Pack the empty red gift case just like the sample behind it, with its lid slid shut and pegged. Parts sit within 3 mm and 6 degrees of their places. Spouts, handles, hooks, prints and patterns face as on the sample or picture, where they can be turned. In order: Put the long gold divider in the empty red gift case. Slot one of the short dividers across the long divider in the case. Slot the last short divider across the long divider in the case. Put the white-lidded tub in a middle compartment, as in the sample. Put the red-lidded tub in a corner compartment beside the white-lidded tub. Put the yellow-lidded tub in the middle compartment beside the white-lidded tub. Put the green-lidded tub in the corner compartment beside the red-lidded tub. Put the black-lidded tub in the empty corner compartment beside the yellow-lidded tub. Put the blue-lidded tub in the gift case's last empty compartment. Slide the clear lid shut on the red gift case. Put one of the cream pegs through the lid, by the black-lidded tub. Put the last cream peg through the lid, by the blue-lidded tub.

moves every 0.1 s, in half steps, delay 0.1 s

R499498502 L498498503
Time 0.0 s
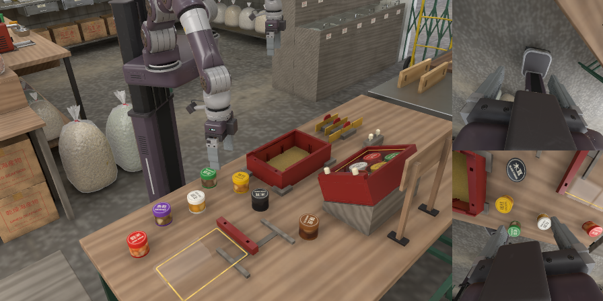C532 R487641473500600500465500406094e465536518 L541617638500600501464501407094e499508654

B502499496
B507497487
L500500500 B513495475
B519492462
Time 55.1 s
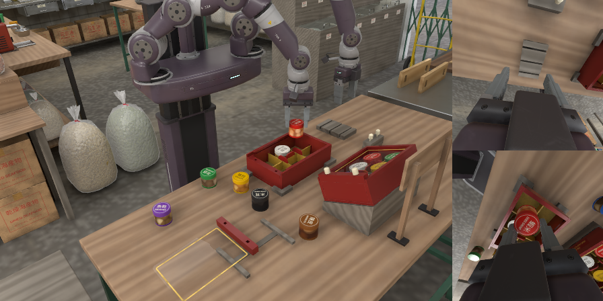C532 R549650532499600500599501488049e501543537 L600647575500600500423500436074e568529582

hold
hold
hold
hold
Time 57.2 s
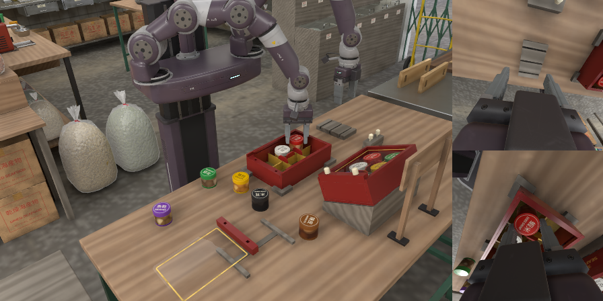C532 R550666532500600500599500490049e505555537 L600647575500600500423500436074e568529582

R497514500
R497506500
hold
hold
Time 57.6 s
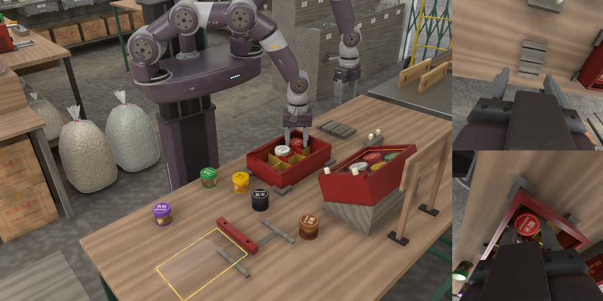C532 R550669532500600500599500490049e506558537 L600647575500600500423500436074e568529582

R497498500500500500510
R497498500500500500507
hold
hold
R497490500
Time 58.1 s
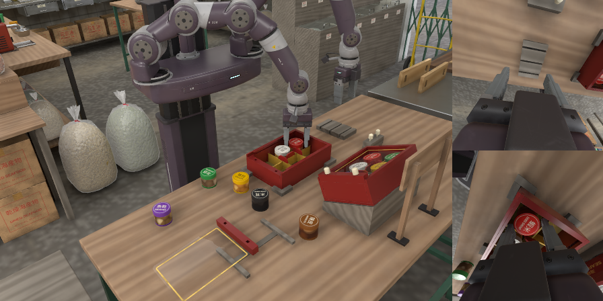C532 R550669532500600500599500490056e506558537 L600647575500600500423500436074e568529582

R497478500
R497460500
R496442499
R486444492500504500500
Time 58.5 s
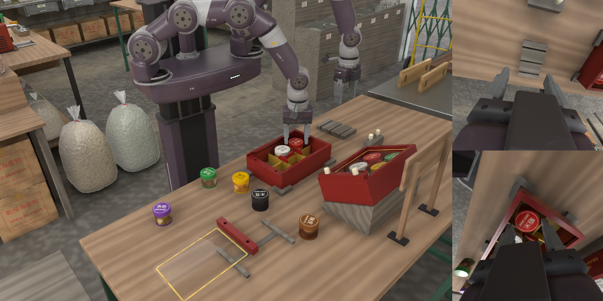C532 R550664532500600500599500490056e505554537 L600647575500600500423500436074e568529582

R468466476500510500500
R445484457500516500500
R425494440500522500500
R415498430500526500517
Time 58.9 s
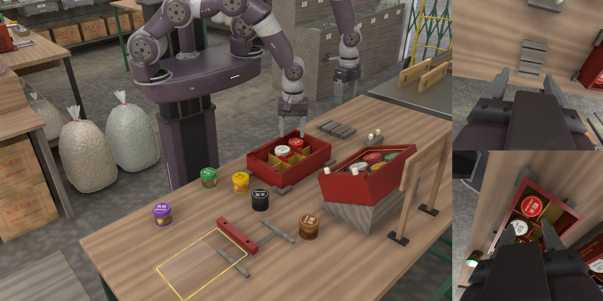C532 R543656527500600500598500483056e500545534 L600647575500600500423500436074e568529582

R408498425500528500500
R407498427499528502500
R407498427499528502500
R408498425499528502500
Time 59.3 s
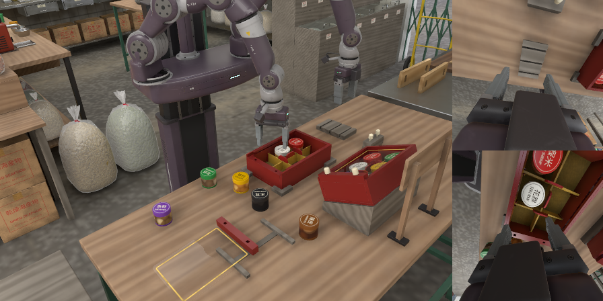C532 R525656511501600500593499463073e492538523 L600647575500600500423500436074e568529582

R408498425499528502500
R415500433499524502500
R429504445499520502500
R451508462499514502500
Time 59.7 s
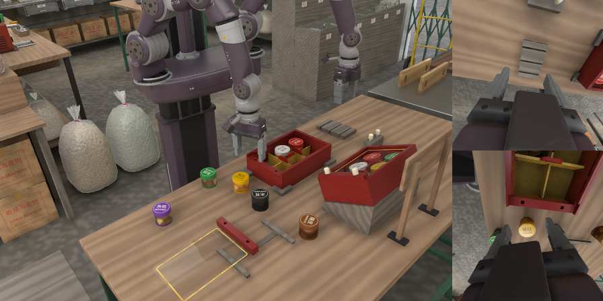C532 R506656496501600500584499445073e482535511 L600647575500600500423500436074e568529582

R475514479499508502500
R490516493
R496510499
R496504499
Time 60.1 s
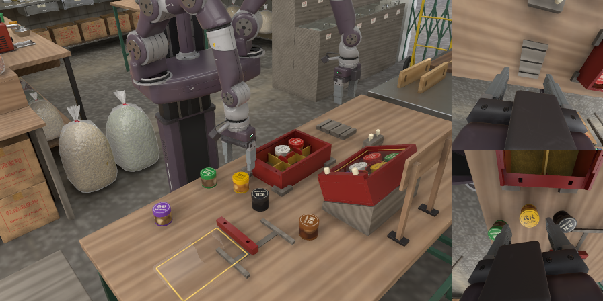C532 R499659490500600500580500440073e480537506 L600647575500600500423500436074e568529582

hold
hold
hold
hold
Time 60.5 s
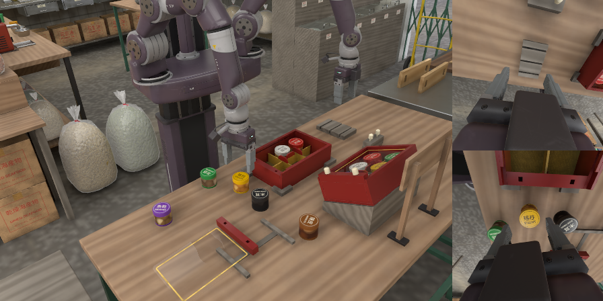C532 R499660490500600500580500440073e480538506 L600647575500600500423500436074e568529582

R498512499498502499500
R500526497498504499500
R501536496500504500500
R500538497501504498500
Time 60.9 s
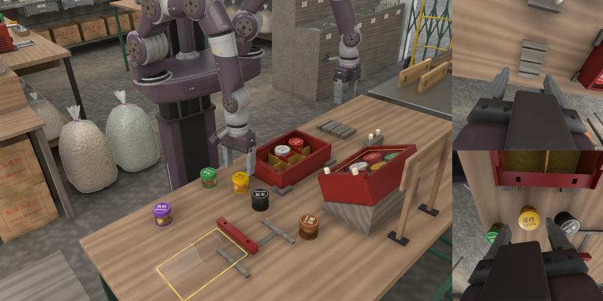C532 R499664489500600499579500438073e481540505 L600647575500600500423500436074e568529582

R498532499
R497520500
R497512500
R497508500
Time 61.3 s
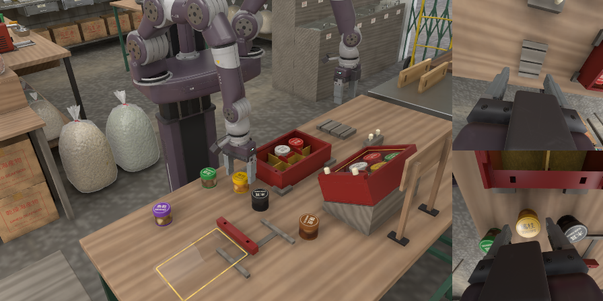C532 R500670489501600500578500437073e483546503 L600647575500600500423500436074e568529582

hold
hold
R497498500500500500473
hold
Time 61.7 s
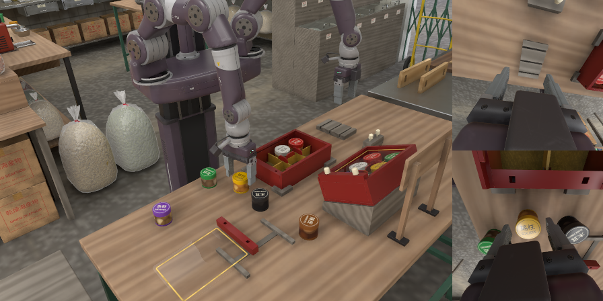C532 R500671489501600500578499437073e483547502 L600647575500600500423500436074e568529582

hold
hold
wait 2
R499484502
R499466502
